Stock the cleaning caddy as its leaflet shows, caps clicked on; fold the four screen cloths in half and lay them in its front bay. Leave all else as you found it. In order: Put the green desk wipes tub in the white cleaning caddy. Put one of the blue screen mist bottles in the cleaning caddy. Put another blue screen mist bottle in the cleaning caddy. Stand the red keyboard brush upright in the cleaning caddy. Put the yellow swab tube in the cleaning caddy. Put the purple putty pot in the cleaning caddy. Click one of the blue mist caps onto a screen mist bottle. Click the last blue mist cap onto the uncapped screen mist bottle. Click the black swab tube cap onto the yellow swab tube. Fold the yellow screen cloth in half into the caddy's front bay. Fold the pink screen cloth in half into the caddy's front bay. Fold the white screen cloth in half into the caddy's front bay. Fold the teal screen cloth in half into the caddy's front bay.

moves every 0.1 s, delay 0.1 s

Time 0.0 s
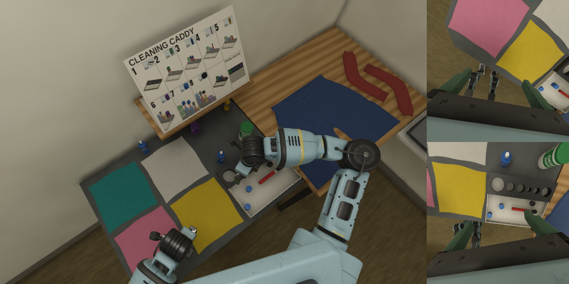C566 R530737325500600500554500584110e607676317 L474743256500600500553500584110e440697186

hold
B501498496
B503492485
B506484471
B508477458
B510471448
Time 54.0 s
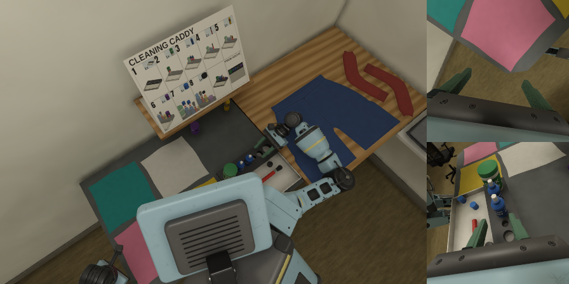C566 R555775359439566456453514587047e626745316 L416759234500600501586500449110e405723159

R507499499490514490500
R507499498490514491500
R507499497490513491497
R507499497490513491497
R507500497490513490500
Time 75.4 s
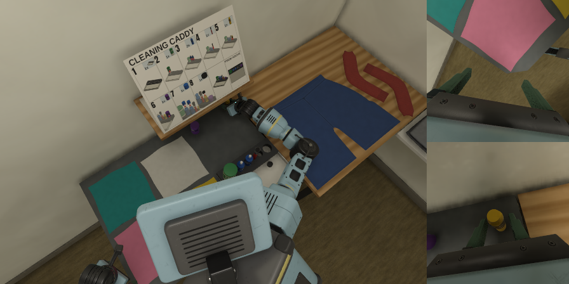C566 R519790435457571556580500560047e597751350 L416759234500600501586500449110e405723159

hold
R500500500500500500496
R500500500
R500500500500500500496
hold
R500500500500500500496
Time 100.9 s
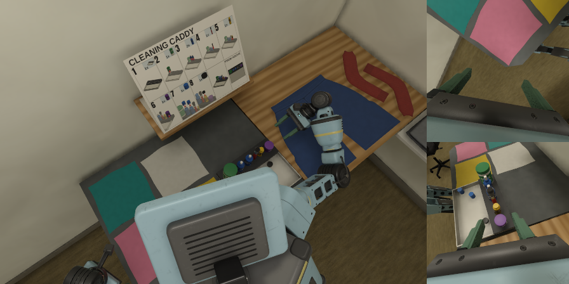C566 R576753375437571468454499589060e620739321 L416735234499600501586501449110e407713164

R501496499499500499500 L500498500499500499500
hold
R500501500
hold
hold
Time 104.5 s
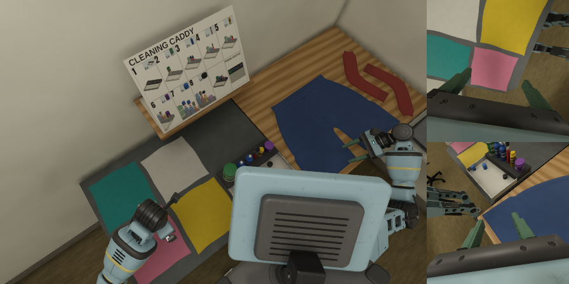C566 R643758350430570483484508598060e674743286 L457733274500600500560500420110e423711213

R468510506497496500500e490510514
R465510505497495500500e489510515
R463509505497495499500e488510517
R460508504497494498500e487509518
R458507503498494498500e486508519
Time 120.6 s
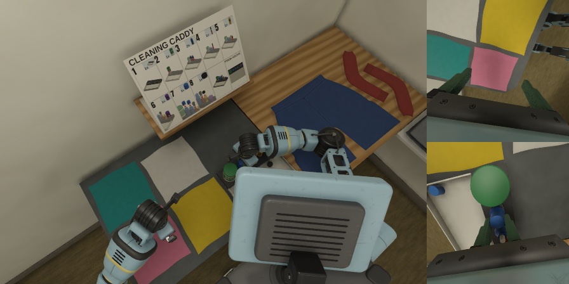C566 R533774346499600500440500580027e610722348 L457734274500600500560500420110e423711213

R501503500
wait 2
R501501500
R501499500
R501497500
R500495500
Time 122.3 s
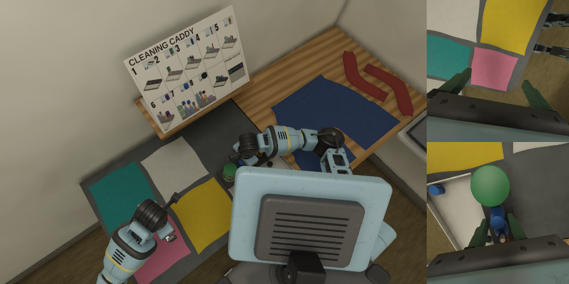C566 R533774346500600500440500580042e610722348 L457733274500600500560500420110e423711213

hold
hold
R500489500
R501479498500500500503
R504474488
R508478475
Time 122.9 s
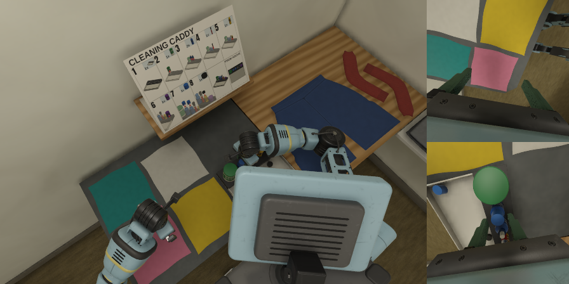C566 R533768345500600500440500580045e610719349 L457733275500600500560500420110e423711213

R511488464
R513499458
R513505455
R511508456e497505499
R506515457
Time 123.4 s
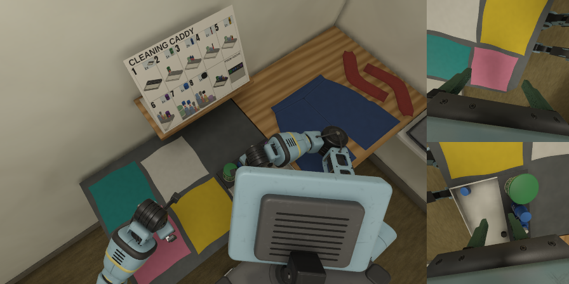C566 R539765324500600501440499580045e611721348 L457733275500600500560500420110e423711213

R501521460
R498526461
R497528463499499500500
R498529471
R499528481
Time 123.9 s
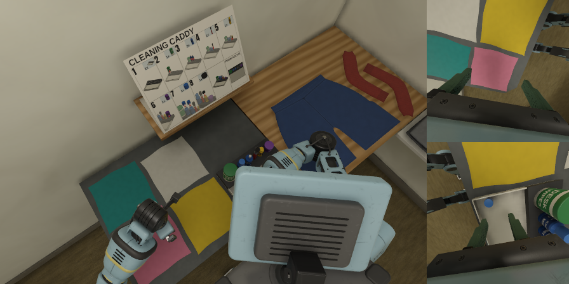C566 R539777303500600500439500580045e603731345 L457733274500600500560500420110e423711213

R499524491
R499518497
R500509500
R500503500
hold
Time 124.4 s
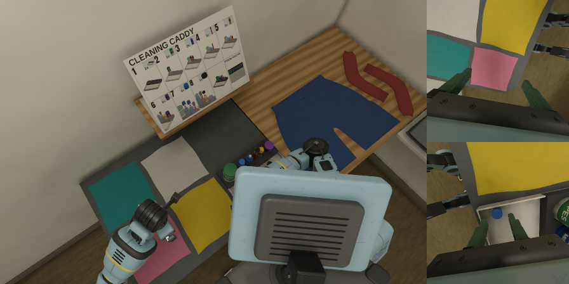C566 R539787300500600500440500580045e603736343 L457733275500600500560500420110e423711213

hold
R500504500
R501509500500500500497
R501515500
R501517500
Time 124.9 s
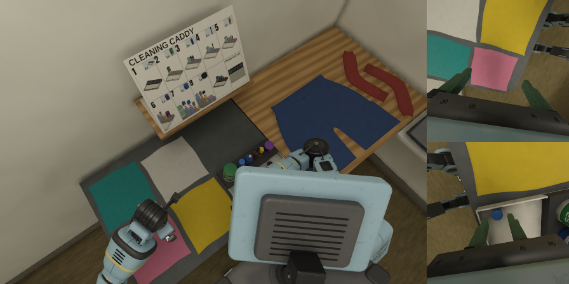C566 R539790300500600500439500580042e604737343 L457733274500600500560500420110e423711213

R501517500
R501515500500501500500
R501512500
R500507501
R500503500
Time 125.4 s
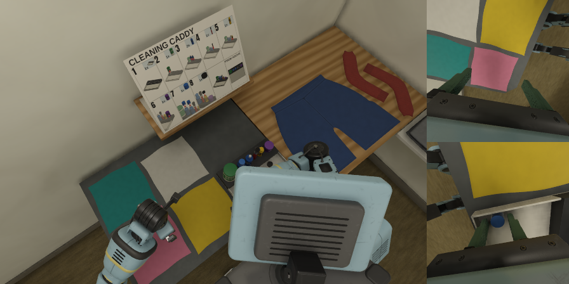C566 R540797300500600500440500580042e605740341 L457733274500600500560500420110e423711213

R500501500
hold
hold
R500500500500500500460
R500500500500500500460
R500500500500500500460
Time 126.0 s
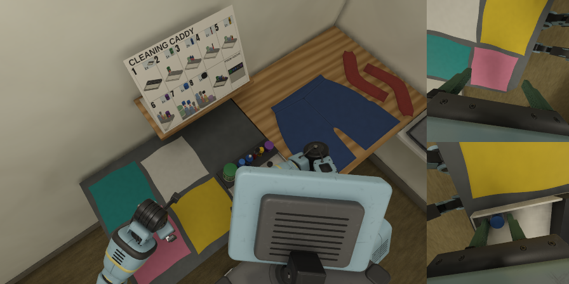C566 R540798300500600500440500580027e605741341 L457733274500600500560500420110e423711213

hold
hold
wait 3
R500491500
R501480500
R501469501e496484508
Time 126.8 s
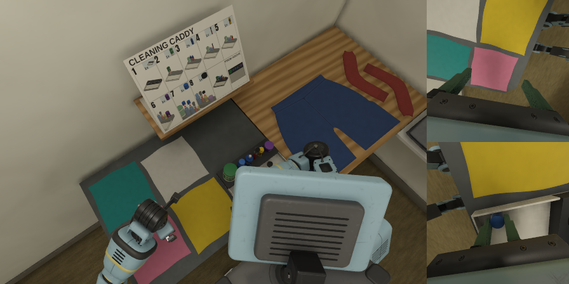C566 R540794300500600500440500580027e605739342 L457733275500600500560500420110e423711213

R501463502
R502461507
R504463513
R505469522
R506476530
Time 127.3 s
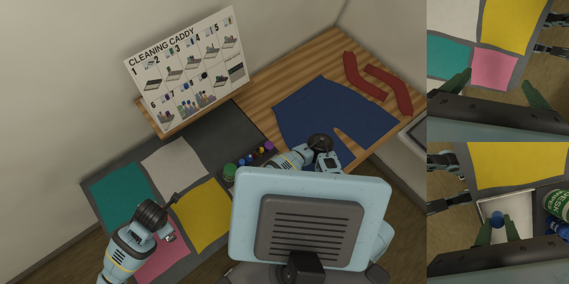C566 R541774305500600500440500580027e606728346 L457733274500600500560500420110e423711213

R507481535
R508483537
R508484537
R508485537
R507485538
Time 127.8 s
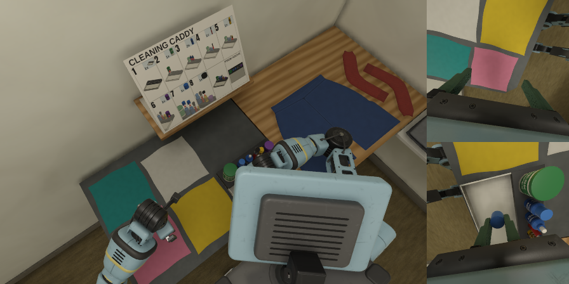C566 R545765325500600500440500580027e619720347 L457733274500600500560500420110e423711213

R505486539
R501490539
R496494540
R493498536e495494502
R491501531
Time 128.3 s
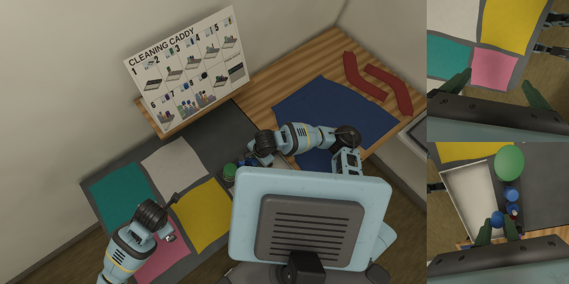C566 R545761346500600499440501580027e622716348 L457733275500600500560500420110e423711213

R492501523
R495501516
R498501508
hold
hold
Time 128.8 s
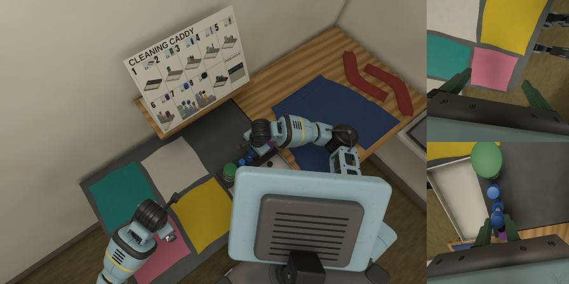C566 R543761353500600500440500580027e619715348 L457733274500600500560500420110e423711213

hold
R500503500
R499506501
R499509502
R500511501
R500513501
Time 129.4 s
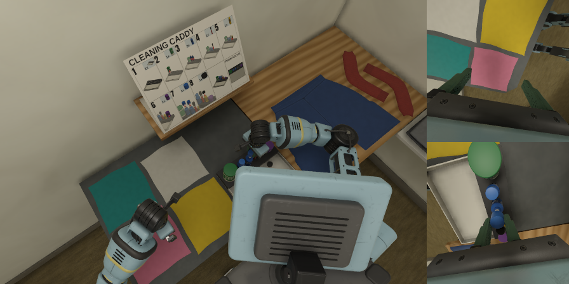C566 R543765353500600500440500580027e619717348 L457733275500600500560500420110e423711213

R500513500
R500512500
R500510500
R500507500
R500505500
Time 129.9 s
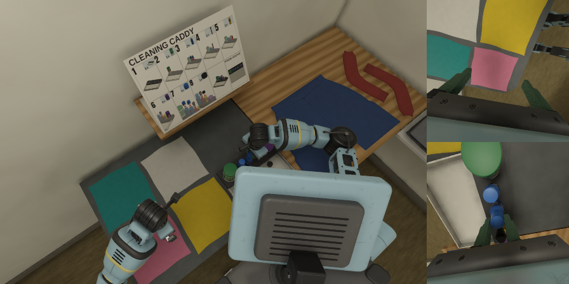C566 R543770353500600500440500580027e620719347 L457733274500600500560500420110e423711213

hold
hold
hold
R500500499
R501501499
R501502499
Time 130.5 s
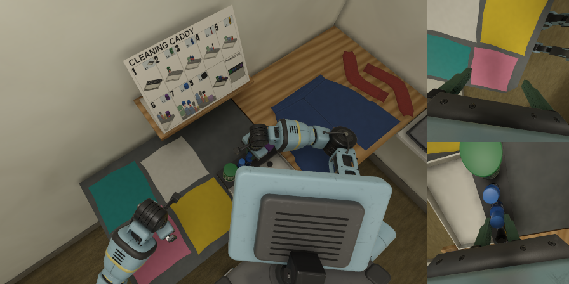C566 R543771353500600500440500580027e620720347 L457733274500600500560500420110e423711213

hold
R500501500
hold
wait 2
R500502500
R500504500
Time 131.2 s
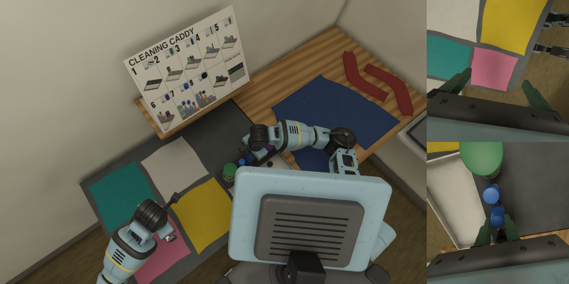C566 R543772353500600500440500580027e620720347 L457733274500600500560500420110e423711213

R500506500
R500507500
R500508500
R500510500
R500511500
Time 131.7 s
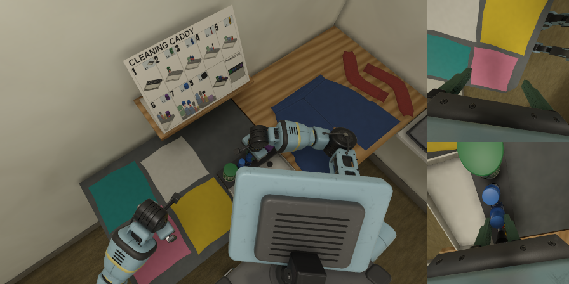C566 R543773353500600500440500580027e620720347 L457733274500600500560500420110e423711213

R500512500
R500513500
R501513500
hold
R500513500
hold
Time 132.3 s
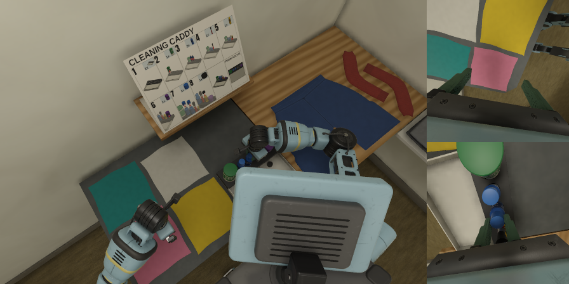C566 R543774353499600500440500580027e620721347 L457733274500600500560500420110e423711213

hold
R501513500
R501514500
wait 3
R500503501
R500505500
R500503500
R501500499
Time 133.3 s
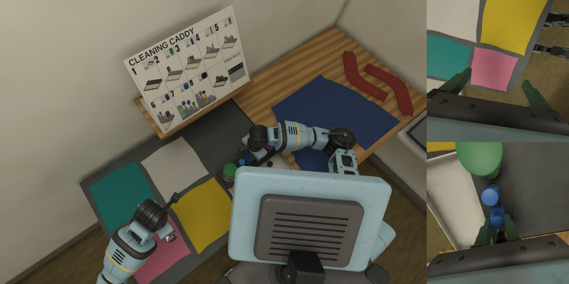C566 R543774353500600500440500580027e620721347 L457733274500600500560500420110e423711213

R501497500
R500496500
R500496500
hold
hold
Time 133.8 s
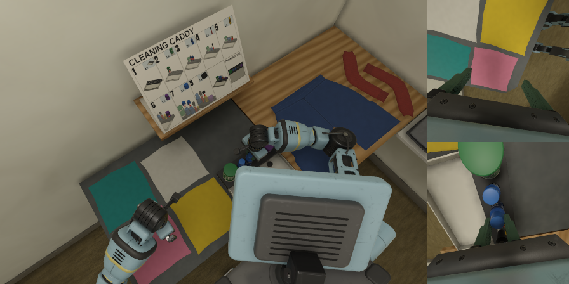C566 R543773353500600500440500580027e620720347 L457733274500600500560500420110e423711213

hold
R500502500
R500503500
R500503500
R500503500500500500515
hold
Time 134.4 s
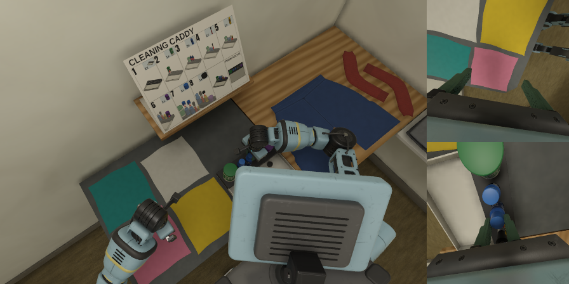C566 R543774353500600500440500580027e620721347 L457733275500600500560500420110e423711213

hold
hold
hold
hold
hold
